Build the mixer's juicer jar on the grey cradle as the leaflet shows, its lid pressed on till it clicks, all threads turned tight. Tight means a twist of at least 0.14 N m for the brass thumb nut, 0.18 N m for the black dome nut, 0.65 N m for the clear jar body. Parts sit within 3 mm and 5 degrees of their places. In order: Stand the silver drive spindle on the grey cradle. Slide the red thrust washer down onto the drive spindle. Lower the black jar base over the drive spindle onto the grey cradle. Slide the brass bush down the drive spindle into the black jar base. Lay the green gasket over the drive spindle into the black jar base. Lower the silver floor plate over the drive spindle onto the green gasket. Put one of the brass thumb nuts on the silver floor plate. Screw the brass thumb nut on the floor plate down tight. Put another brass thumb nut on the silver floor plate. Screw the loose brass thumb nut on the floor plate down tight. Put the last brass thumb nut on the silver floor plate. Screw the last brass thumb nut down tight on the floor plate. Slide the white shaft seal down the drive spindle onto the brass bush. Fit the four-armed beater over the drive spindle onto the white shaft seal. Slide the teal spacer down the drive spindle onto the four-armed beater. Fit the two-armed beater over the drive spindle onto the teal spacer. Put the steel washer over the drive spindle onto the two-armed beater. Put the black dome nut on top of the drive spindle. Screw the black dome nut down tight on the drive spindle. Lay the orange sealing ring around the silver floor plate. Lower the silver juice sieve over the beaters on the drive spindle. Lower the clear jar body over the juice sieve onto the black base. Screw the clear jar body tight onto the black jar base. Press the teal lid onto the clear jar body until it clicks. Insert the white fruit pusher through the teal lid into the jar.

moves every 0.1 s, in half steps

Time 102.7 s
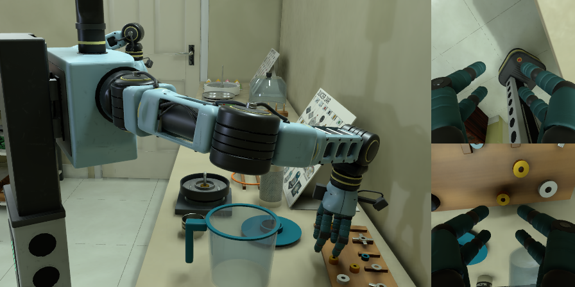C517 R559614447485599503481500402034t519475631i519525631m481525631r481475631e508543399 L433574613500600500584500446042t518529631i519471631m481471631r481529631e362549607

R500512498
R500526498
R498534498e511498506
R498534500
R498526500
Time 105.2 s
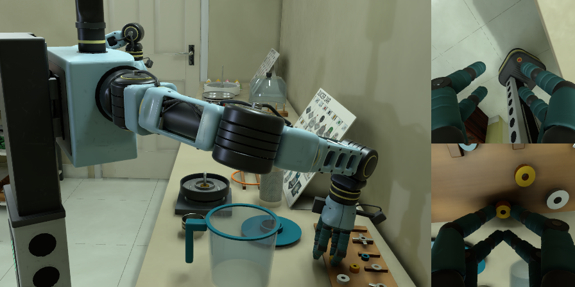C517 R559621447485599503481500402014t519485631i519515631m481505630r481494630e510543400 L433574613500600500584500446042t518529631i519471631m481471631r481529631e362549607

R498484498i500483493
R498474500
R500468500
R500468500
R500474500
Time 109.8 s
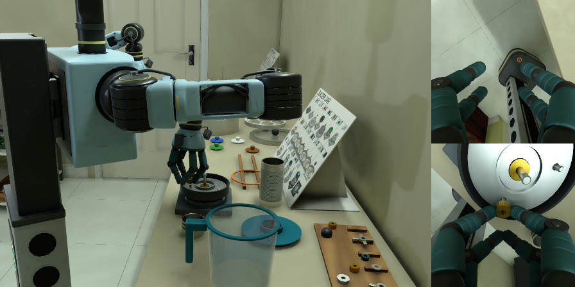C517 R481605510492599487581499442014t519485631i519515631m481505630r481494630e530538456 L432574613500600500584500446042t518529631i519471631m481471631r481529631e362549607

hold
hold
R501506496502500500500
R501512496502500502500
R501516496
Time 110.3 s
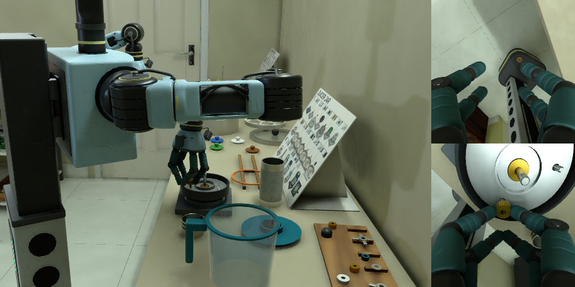C517 R482606510492599487581499442014t519485631i519515631m481505630r481494630e530539455 L432574613500600500584500446042t518529631i519471631m481471631r481529631e362549607

R498518498
R498518498
R498516498
hold
R500506498
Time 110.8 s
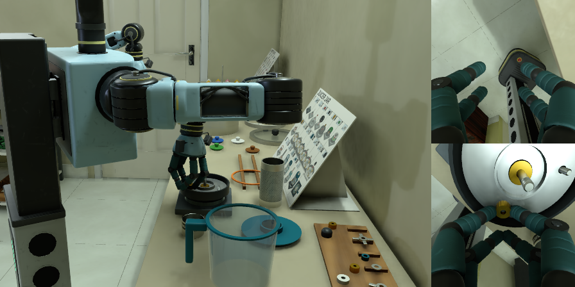C517 R482609510491599487581500442014t519485631i519515631m481505630r481494630e530541455 L432574613500600500584500446042t518529631i519471631m481471631r481529631e362549607

hold
hold
R495500503502546500500
R490500508502592500500
R489500512502628500500
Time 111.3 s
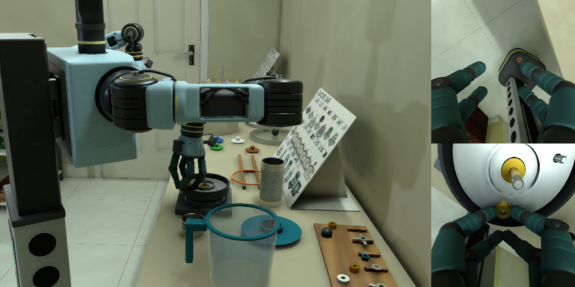C517 R481610511488599491562500421014t518485631i519515631m481505630r481494630e530541454 L432574613500600500584500446042t518529631i519471631m481471631r481529631e362549607

R491500512500634500500t500507498i500487495m500490495r500510495e500502480
R494500509500600500500t500503499i500496498m500496498r500504498
R497500505500558500500t500499500i500501500m500501500r500499500
Rt500497500i500504500m500503500r500497500
Rt500495500i500505500m500505500r500495500
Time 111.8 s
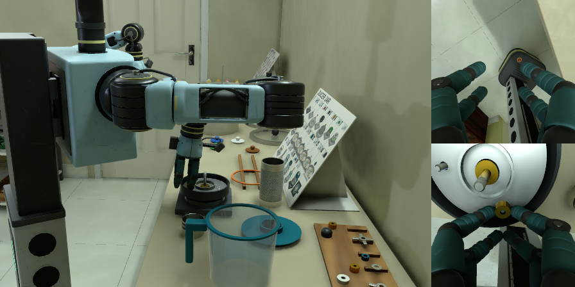C517 R480610513485599498513500401017t518483631i519517631m481507631r481492631e530542451 L432574613500600500584500446042t518529631i519471631m481471631r481529631e362549607

Rt500494500i500506500m500511500r500489500
Rt500498500i500502500m500511500
Rt500501500
R499498496i500500501
R499484496r500498501
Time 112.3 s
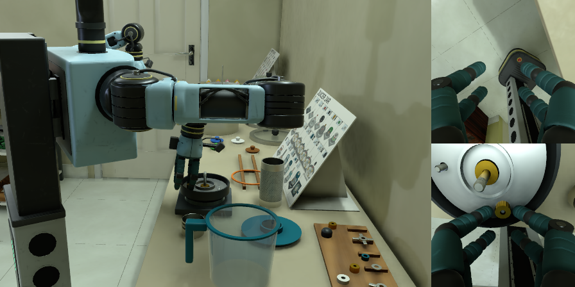C517 R480609513485599498512500401023t518480631i519519631m481519631r481482631e530542451 L432574613500600500584500446042t518529631i519471631m481471631r481529631e362549607

R499472496500492500500t500505500i500496500m500496500r500504500
R502474490500452500500i500495500
R505484485500406500500t500505500i500495500r500505500
R508494481500370500500t500505500i500495500m500496500r500504500
R512498482500354500500t500505500i500495500m500496500r500504500
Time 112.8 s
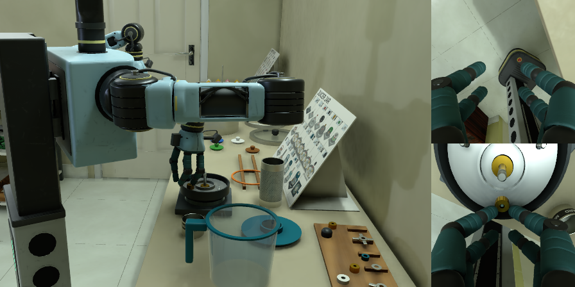C517 R481606511488599492559500419010t518487631i519514631m481514631r481487631e530540452 L432574613500600500584500446042t518529631i519471631m481471631r481529631e362549607

R514498484500348500500t500505500i500495500r500505500
R517498487500346500500t500505500i500495500m500496500e497488526
R518500492500344500500t500505500i500495500m500496500r500504500e497484524
R519500496500344500500t500505500i500495500r500505500
R520500500500346500500i500495500m500496500
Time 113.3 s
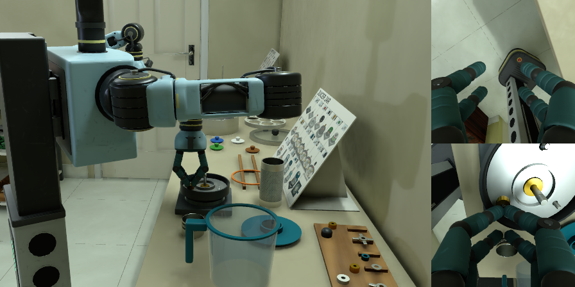C517 R485606509502599486599500514000t518494631i519508632m481509631r481493631e529538457 L432574613500600500584500446042t518529631i519471631m481471631r481529631e362549607

R520500504500354500500m500496501r500504501
R514506503500394498500r500503500
R506512499500448498500t500504499i500495498m500498499r500503499
R495512495500526500500t500505498i500493497m500496497r500505497
R488510491500590500500t500506498i500492497m500494497r500507497
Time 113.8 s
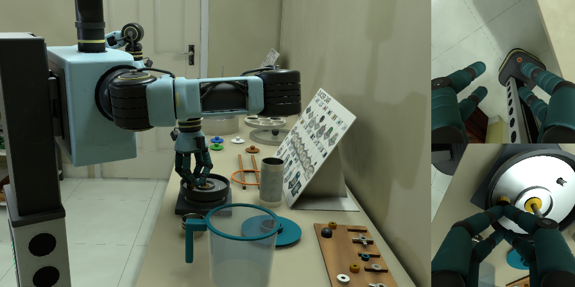C517 R487606510508599488583499555000t518495632i519507632m481508631r481495631e529537458 L432574613500600500584500446042t518529631i519471631m481471631r481529631e362549606

R481510492498634500500t500510495i500485493m500488494r500513493e503516495
R479510493498652500500t501512494i500481490m500484492r500517491e501514494
R478510497498660502500
R477508501498662502500i500482491
R480508506498662502500
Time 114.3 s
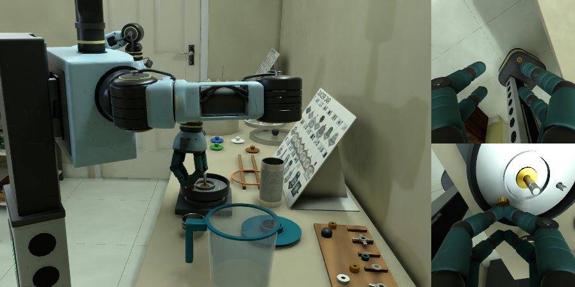C517 R483607510494599488590500456000t518496631i519506631m481507631r481496631e530540455 L432574613500600500584500446042t518529631i519471631m481471631r481529631e362549607

R481508510498662502500
R485508513500662502500
R488508516500664502500r500515492e501508476
R494508517500664502500
R498508518499662504500
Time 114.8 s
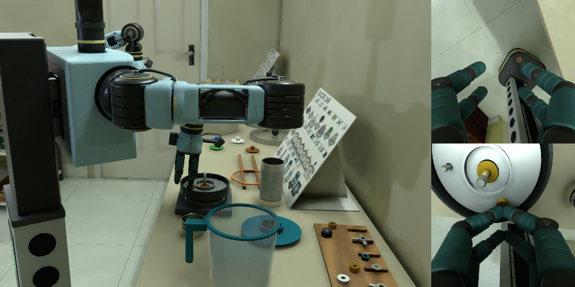C517 R480607513487599500499500400000t518496631i519506631m481507631r481496631e530542451 L432574613500600500584499446042t518529631i519471631m481471631r481529631e362549607

R504508517501662504500
R509508516501662504500
R514508513502664502500e501510488
R514506511502654502500e501508496
R511500506502614502500e500504500
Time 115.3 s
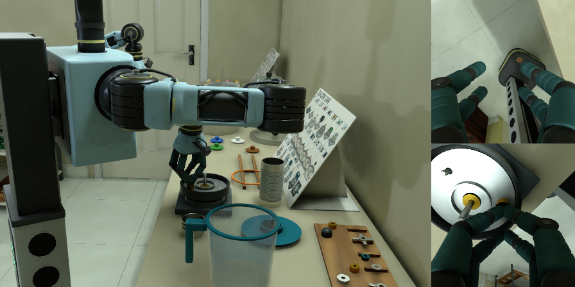C517 R482607517494599513411501454000t518496631i519506631m481507631r481496631e530543448 L432574613500600500584500446042t518529631i519471631m481471631r481529631e362549607

R506494501502558502500t500508497i500488495m500490496r500510496e501502496
R497494497502478502500t500507497i500490496m500492496r500507496
R488494491500412502500i500488495m500491496r500509496
R484496486500368500500t500508496i500487494m500490495r500510495e502488500
R483498482500350500500i500485493m500489495r500512494
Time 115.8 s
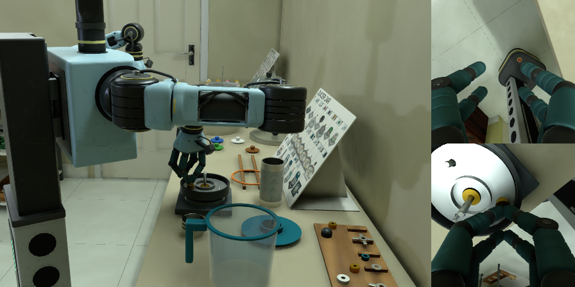C517 R481606516490599510431500428000t518495631i519507632m481507631r481495631e530543448 L432574613500600500584500446042t518529631i519471631m481471631r481529631e362549607

R488500479500344500500t500509495i500484492m500487494r500513493
R492500478500342500500t500510495i500483492m500486493r500514493
R497500477500340502500t500511495i500482491m500485493r500515492
R501500476500340502500t500509496i500485493m500488494r500512494
R507500477500340502500t500503498i500494497m500497498r500504498
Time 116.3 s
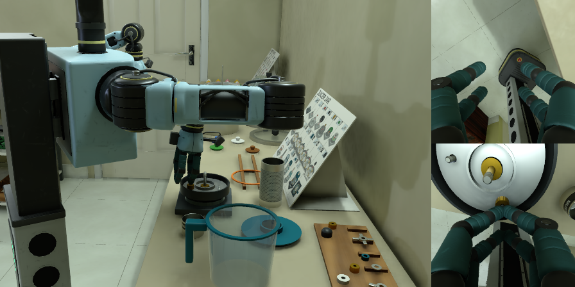C517 R480606512486599495534500406000t518495631i519506632m481507631r481495631e530542451 L432574613500600500584500446042t518529631i519471631m481471631r481529631e362549607

R510498480500340500500r500503498e498492526
R516498483500340500500t500502498i500495497m500497498e499488524
R517500485500340500500e499482522
R521500490500342500500
R520500494500340500500i500495498
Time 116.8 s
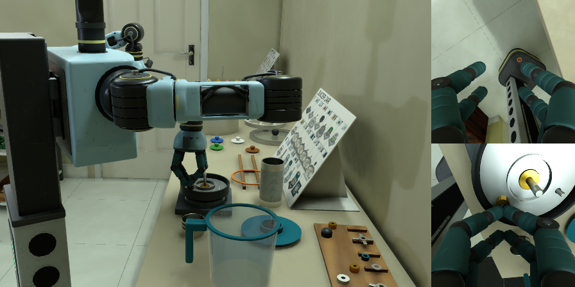C517 R484606509499599485599500490000t518494631i519506631m481508630r481495630e530540456 L432574613500600500584500446042t518529631i519471631m481471631r481529631e362549607

R520500500500340500500
R518500504500348500500
R514506503498390500500
R506512501500446500500m500497499
R497512497500526500500t500502499
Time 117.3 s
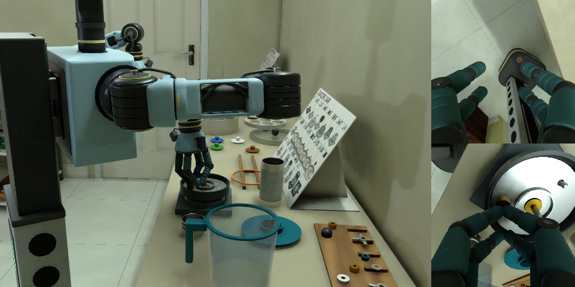C517 R487607510509599488578500563000t518494631i519506631m481508630r481495630e529538458 L432574613500600500584500446042t518529631i519471631m481471631r481529631e362549607

R488508491500590500500i500496498
R481508492500634500500t501507497i500490496m500491496r500509496e502516492
R479508493500652500500t501511495i500484492m500485492r500515492e500514492
R478508497500660500500
R477506501498662502500i500484492m500485493
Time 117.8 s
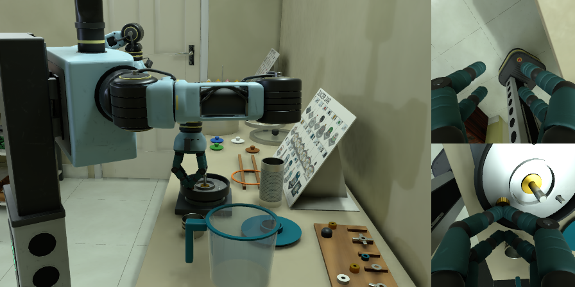C517 R483607509497599487597500477000t518495630i519505630m481507630r481496630e530541456 L432574613500600500584500446042t518529631i519471631m481471631r481529631e362549607

R480506506498664502500t500511495
R481506510498662502500r500515492
R487506514500662502500i500484492
R490506516500662502500e502508474
R494506517500664502500t501512496i500483493m500485493e501506476
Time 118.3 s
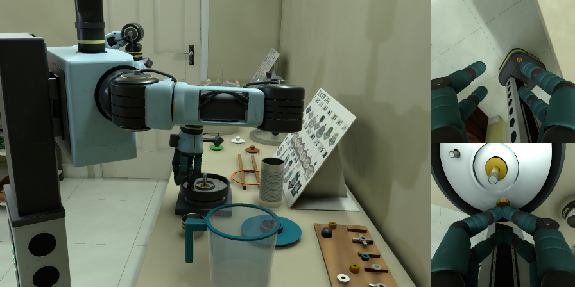C517 R480607513487599497522500402000t518495630i519505630m481507630r481496630e530543451 L432574613500600500584499446042t518529631i519471631m481471631r481529631e362549607

R498506518500664502500e500504482
R504506517500662502500i500483492
R509508516501662504500
R514508513501662504500
R514508509502656502500
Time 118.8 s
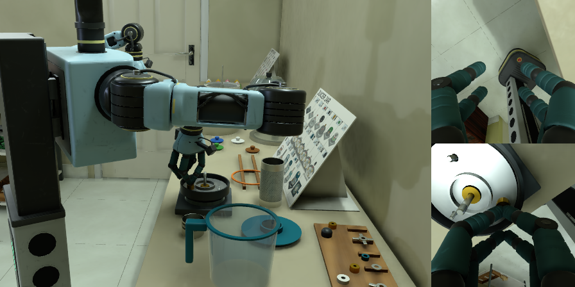C517 R482607517492599512422501437000t518495631i519505631m481507630r481496630e530544448 L432574613500600500584499446042t518529631i519471631m481471631r481529631e362549607

R511508504502614502500
R506508501502566502500
R502508498
hold
hold
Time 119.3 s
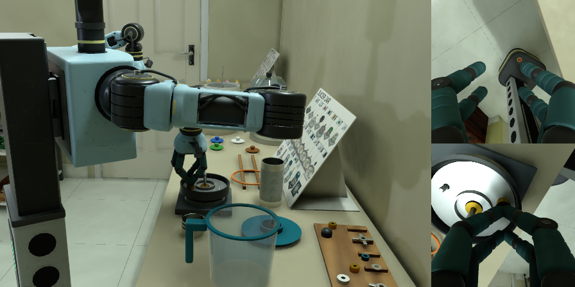C517 R483607518497599514404501471000t518495631i519505631m481507630r481496630e530545448 L432574613500600500584500446042t518529631i519471631m481471631r481529631e362549607

hold
R498500498
R497494497502494502500
R493494494500452502500
R488494491500404500500t500512494e503486497
R484496486500366500500e502484500
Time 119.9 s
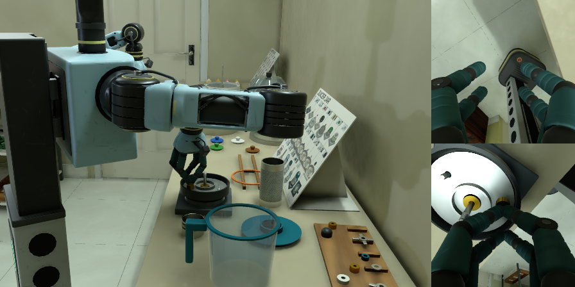C517 R482606517492599512417500444000t519495631i519506631m481507630r481496630e530545448 L432574613500600500584500446042t518529631i519471631m481471631r481529631e362549607

R483498482502350500500
R488498479500344502500
R492500478500342500500
R497500477500340500500
R501500478500340500500t500508496i500486493m500489495r500511495
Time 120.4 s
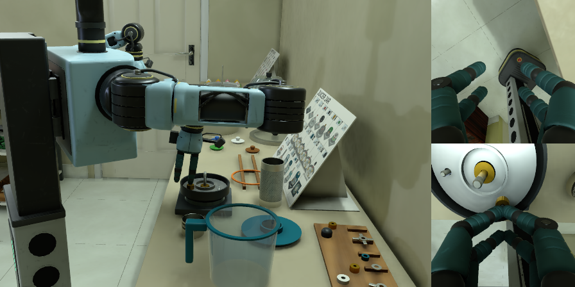C517 R480606513486599498512500401000t518495631i519506631m481507630r481496630e530543450 L432574613500600500584500446042t518529631i519471631m481471631r481529631e362549607

R507500477500340500500t500503499i500494498m500497499r500503499
R510500480500340500500i500495498
R514498483500340502500t500503498i500495497e501486525
R517498485500342500500t500503498m500497498e499486522
R521498490500342500500i500495497e497482522
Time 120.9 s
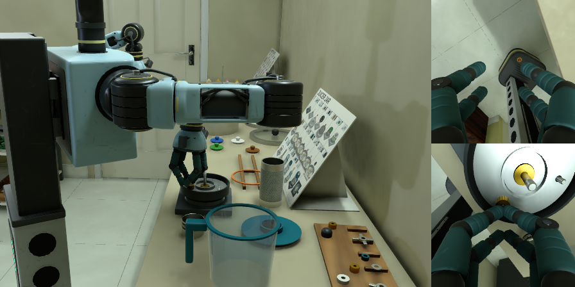C517 R483606509495599486594500467000t518494631i519507631m481508631r481495631e530542455 L432574613500600500584500446042t518529631i519471631m481471631r481529631e362549607

R520500494500342500500
R520500500498340500500r500503498
R520502504498348500500t500502499
R514506503500390500500
R506512499500446500500
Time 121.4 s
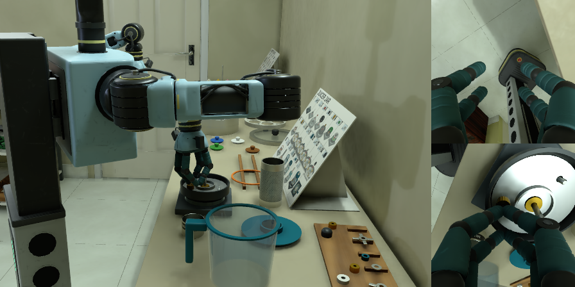C517 R487606510509599488580500560000t518494631i519507631m481508630r481495630e529539458 L432574613500600500584500446042t518529631i519471631m481471631r481529631e362549607

R497512495500526500500i500496498
R488508491500590500500
R481508492500634500500t500506497i500490495m500491496r500509496e501516494
R479508493500652500500t501510495i500484492m500485493r500515492e500514492
R478506499498660500500t501511495i500483492r500515492
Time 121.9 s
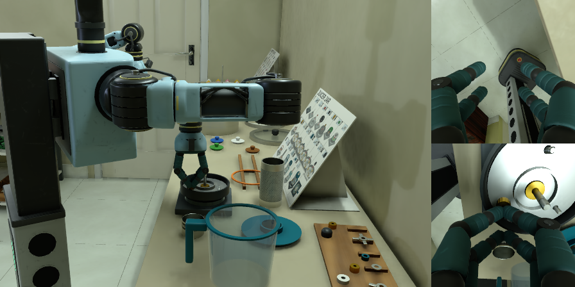C517 R484607509500599486600500498000t518495630i519506630m481507630r481495630e530541456 L432574613500600500584500446042t518529631i519471631m481471631r481529631e362549607

R479506504498662500500
R480506506498662502500
R481506510500662502500i500483492m500485493
R487506514500662502500
R490506516500664502500t500511495r500515492
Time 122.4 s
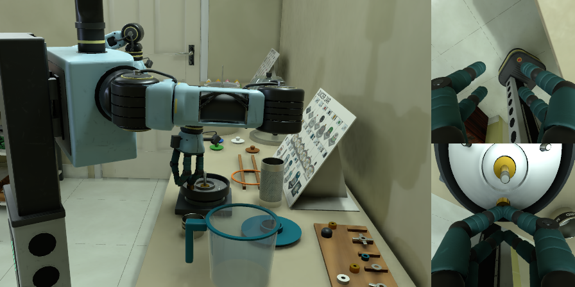C517 R481607511488599493552500415000t518495630i519505630m481506630r481495630e530544452 L432574613500600500584500446042t518529631i519471631m481471631r481529631e362549607

R494506519500664502500t500512495i500483492e501506478
R498506518500662502500r500516493e500506480
R504506517500662502500
R509506516499662504500
R512506513502662502500
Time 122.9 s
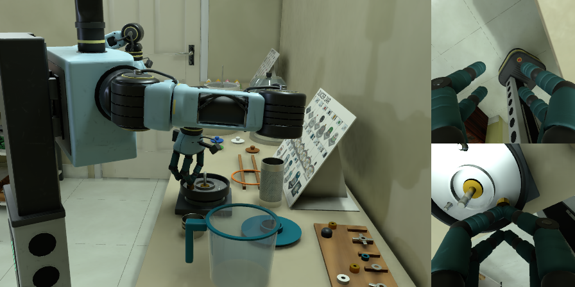C517 R481607516490599509437501422000t518495630i519505630m481507630r481496631e530545448 L432574613500600500584499446042t518529631i519471631m481471631r481529631e362549607

R514506511502654502500
R511500506502614502500
R504494501502558502500
R495492497502478502500e501492496
R488492491502412502500e501484494
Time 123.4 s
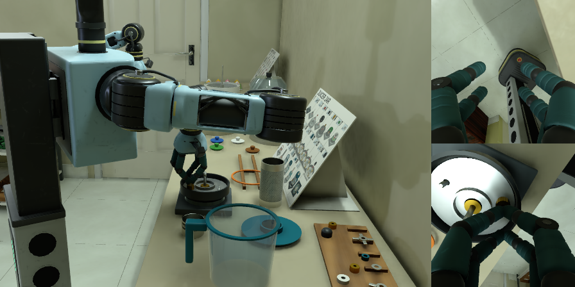C517 R483606517494599513409500459000t518495631i519506631m481507630r481496631e530547448 L432574613500600500584500446042t518529631i519471631m481471631r481529631e362549607

R484496486500370500500
R485498483500350500500
R488500479500344500500i500482491
R492498478500340500500
R497498477500340500500
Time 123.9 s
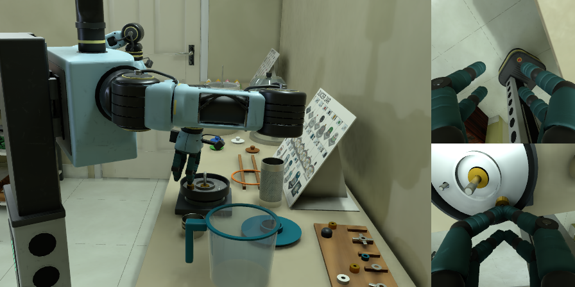C517 R480606514486599501490500401000t518495631i519506631m481507630r481496631e530545449 L432574613500600500584500446042t518529631i519471631m481471631r481529631e362549607

R501498476500340502500t500505498i500491496m500494497r500506497
R507500477500340502500t500503499i500494498m500497499r500503498
R510500480500340502500i500495498e501488523
R514500483500340500500t500503498r500503498e498482528
R517500485500342500500
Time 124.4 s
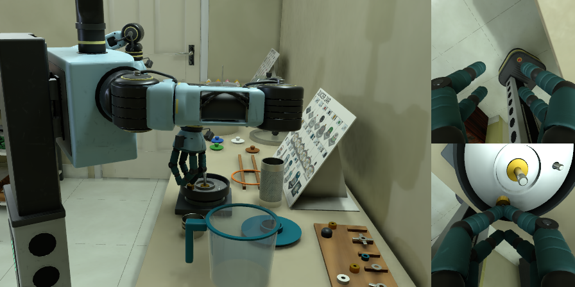C517 R482606510492599487585500447000t518494631i519507631m481508631r481495631e530543454 L432574613500600500584500446042t518529631i519471631m481471631r481529631e362549607

R521500490500342500500
R520500494500340500500
R520500500500340500500t500503498
R520500504500348500500t500503498i500495497
R514506503500390500500t500503499m500497498
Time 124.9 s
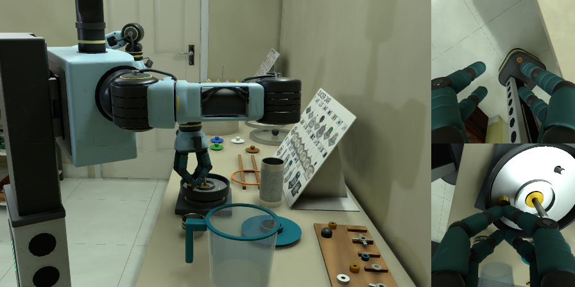C517 R486606510506599487590500543000t518494630i519506631m481508631r481495631e530541457 L432574613500600500584500446042t518529631i519471631m481471631r481529631e362549607

R506512501500446500500i500496498
R495512495500524500500t500503499
R487508493500590500500
R481508492500634500500t501506497i500490495m500491496r500509495e501512494
R479506493500654500500t501511495i500484492m500485493r500515492e500512490
